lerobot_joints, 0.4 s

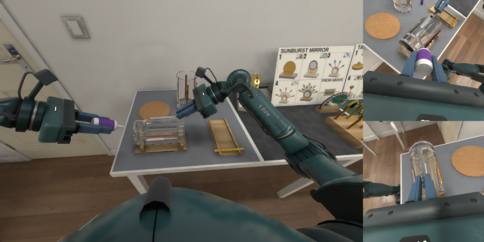R joints 42 34 -31 110 -91 78 -35, 445 -55 159, 7 81 -58, 100 -7 2, 9. L joints 105 81 -99 133 -70 45 -20, 382 165 201, 31 -69 -65, -91 -41 0, 31. Torso joints 334. Base. Head -8 45. Camera 110 -11 464, 70 -10 -71, -14 -99 0
{"right_j1.pos": 41.9, "right_j2.pos": 34.1, "right_j3.pos": -31.1, "right_j4.pos": 110.1, "right_j5.pos": -90.6, "right_j6.pos": 78.1, "right_j7.pos": -35.0, "right_grip.pos": 8, "left_j1.pos": 104.7, "left_j2.pos": 81.1, "left_j3.pos": -99.4, "left_j4.pos": 132.8, "left_j5.pos": -69.5, "left_j6.pos": 44.7, "left_j7.pos": -20.3, "left_grip.pos": 28, "t1.pos": 333.8, "forward.pos": 0.0, "left.pos": 0.0, "turn_left.pos": 0.0, "pan.pos": -8.1, "tilt.pos": 45.2}

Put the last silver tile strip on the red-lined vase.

{"right_j1.pos": 42.3, "right_j2.pos": 31.5, "right_j3.pos": -33.7, "right_j4.pos": 109.6, "right_j5.pos": -93.7, "right_j6.pos": 76.4, "right_j7.pos": -33.8, "right_grip.pos": 6, "left_j1.pos": 104.7, "left_j2.pos": 81.1, "left_j3.pos": -99.4, "left_j4.pos": 132.8, "left_j5.pos": -69.5, "left_j6.pos": 44.7, "left_j7.pos": -20.4, "left_grip.pos": 23, "t1.pos": 333.8, "forward.pos": 0.0, "left.pos": 0.0, "turn_left.pos": 0.0, "pan.pos": -8.0, "tilt.pos": 45.1}
